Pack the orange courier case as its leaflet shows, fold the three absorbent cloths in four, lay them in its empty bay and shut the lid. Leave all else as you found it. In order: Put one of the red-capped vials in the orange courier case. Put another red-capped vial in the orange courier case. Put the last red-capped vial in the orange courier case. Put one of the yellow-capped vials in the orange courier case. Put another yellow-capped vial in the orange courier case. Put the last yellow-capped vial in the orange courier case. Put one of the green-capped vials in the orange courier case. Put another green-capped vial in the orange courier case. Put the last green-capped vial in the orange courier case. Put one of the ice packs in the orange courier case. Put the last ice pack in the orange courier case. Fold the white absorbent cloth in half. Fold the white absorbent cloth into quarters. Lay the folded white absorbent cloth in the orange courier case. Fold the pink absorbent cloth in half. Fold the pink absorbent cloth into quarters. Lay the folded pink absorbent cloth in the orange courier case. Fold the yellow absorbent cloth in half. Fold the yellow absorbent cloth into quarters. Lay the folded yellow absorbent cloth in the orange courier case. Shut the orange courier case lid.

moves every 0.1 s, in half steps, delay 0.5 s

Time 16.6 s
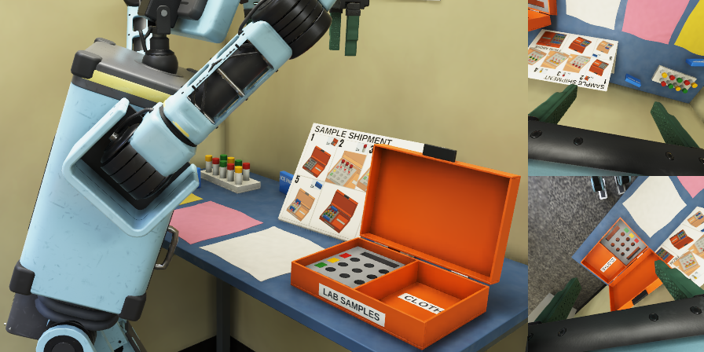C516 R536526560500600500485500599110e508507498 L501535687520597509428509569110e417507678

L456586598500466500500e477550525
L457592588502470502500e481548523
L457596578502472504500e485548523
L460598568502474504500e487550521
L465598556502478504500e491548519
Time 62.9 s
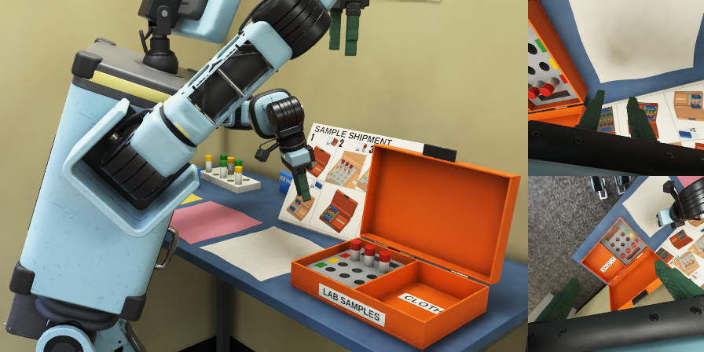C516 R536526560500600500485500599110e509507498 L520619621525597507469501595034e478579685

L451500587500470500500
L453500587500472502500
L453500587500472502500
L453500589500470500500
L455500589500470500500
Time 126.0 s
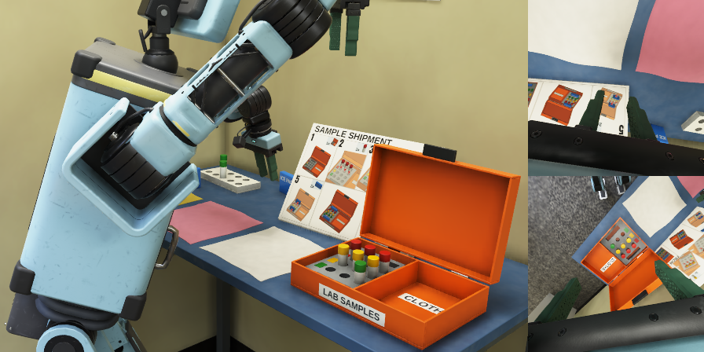C516 R536526560500600499485500599110e508507498 L501618656520597517434501575034e435568702

L460502596500472500500e435482480
L462504598500474500500e445480481
L464504596500478500500e455486483
L466506596500480500500
L470506598500480500500
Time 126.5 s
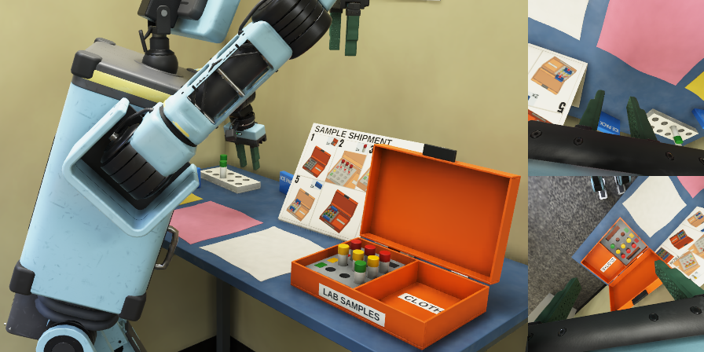C516 R536526560500600499485500599110e509507498 L487618685513597522414500551034e409560700

L472506599500478500500
L472506599500478500500
L472508599502480500500e500506500
L474508597502480500500
L474506597500480500500
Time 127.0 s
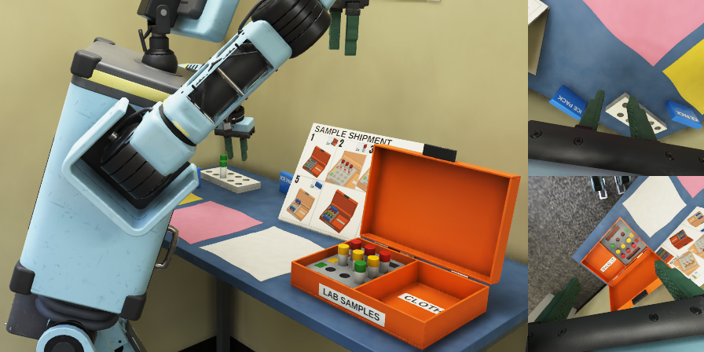C516 R536526560500600499485500599110e509507498 L479620710509597524406500534034e397556696

L474506599500480500500
L476508595502480500500
L479512587502480500500
L484526565500486500500
L490538541500492500500
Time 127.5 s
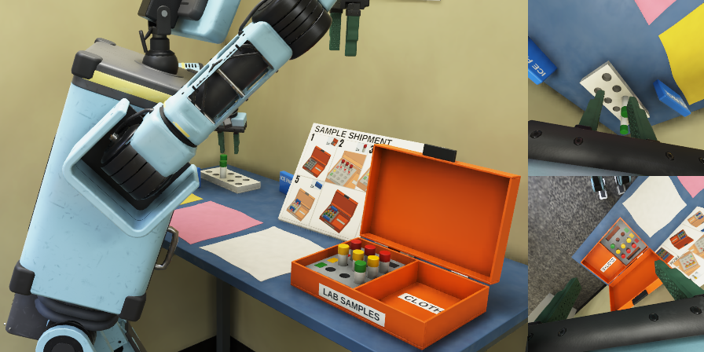C516 R536526560500600499485500599110e508507498 L471622738504597525401500514034e398556696

L495538522502496500500
L500532508
L500518500
L502506498
hold
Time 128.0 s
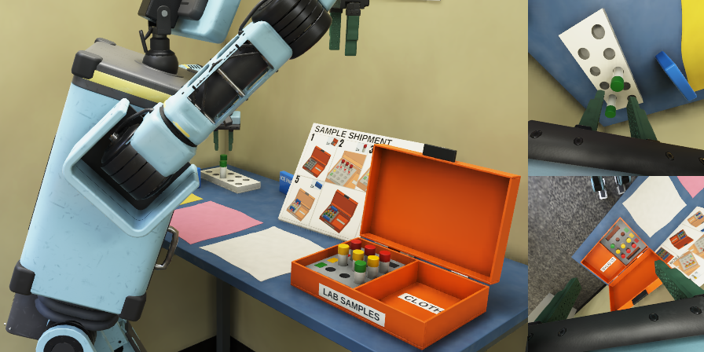C516 R536526560500600499485500599110e508507498 L466627759500597525400500499034e406559699

hold
L500512500
L500524500
L502530500
L502532500
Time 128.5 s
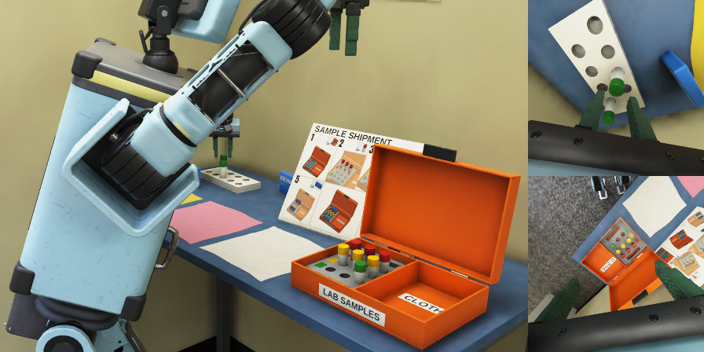C516 R536526560500600499485500599110e508507498 L466632760500597526400500498034e407559699

L500530500
L498524502
L500514502
hold
hold
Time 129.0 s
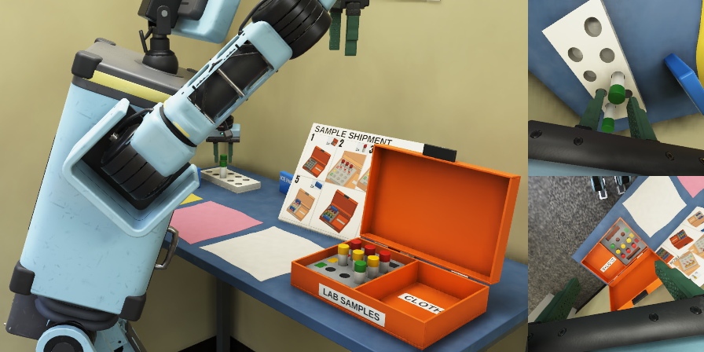C516 R536526560500600499485501599110e508507498 L466638759500597526400500499034e409560700

hold
L500500500500500500479
hold
hold
hold
L500492500
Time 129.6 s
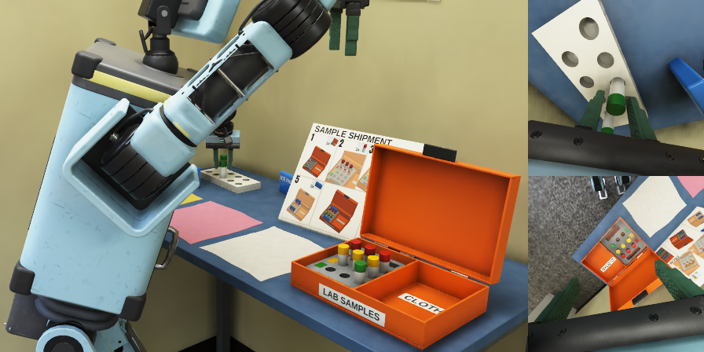C516 R536526560500600499485501599110e508507498 L466642760500597526400500498034e410561700

L500478500
L500464498e488498497
L500456498e484498495
L500450500e486496495
L500446500e490496497
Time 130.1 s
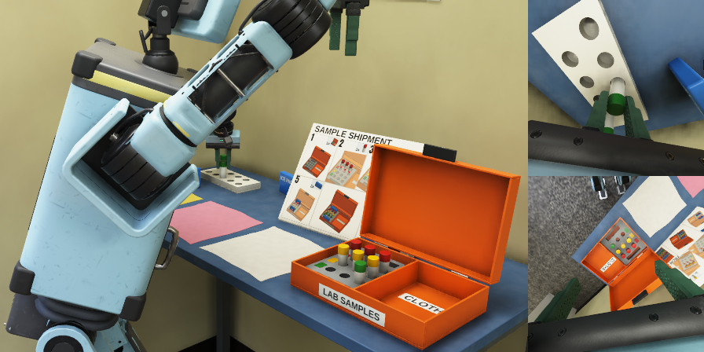C516 R536526560500600499485501599110e509507498 L466641760500597526400500498023e410561700

L500438496
L503424486
L508430462500506500500
L516454433500514500500
L519478413500520500500
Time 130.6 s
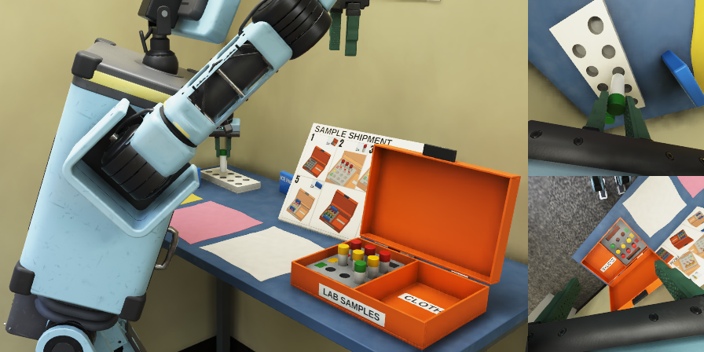C516 R536526560500600499485501599110e508507498 L466628760500597526400500499023e406560699

L522490405500522500500e471496488
L522498401498520500500
L524500401498520500500
L524500403498520502500
L524498401498520502500
